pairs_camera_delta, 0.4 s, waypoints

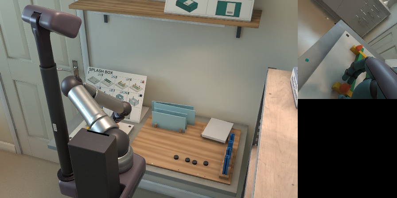R -234 210 1828, 3 83 56, -94 -17 31, 29, tips 15 25 124, 24 69 125, 6 69 125, -10 40 61, -22 39 56. Base. Camera 1202, -1 -85 -53

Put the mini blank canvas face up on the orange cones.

position x=+6 y=-30 z=-19 rotation rx=-1.3 ry=-2.7 rz=-5.1 grip=+2 thumb thumb_x=+0 thumb_y=-2 thumb_z=+0 index index_x=+0 index_y=+2 index_z=+0 middle middle_x=+0 middle_y=+2 middle_z=+0 ring ring_x=+0 ring_y=+0 ring_z=+5 little little_x=+0 little_y=-1 little_z=+3
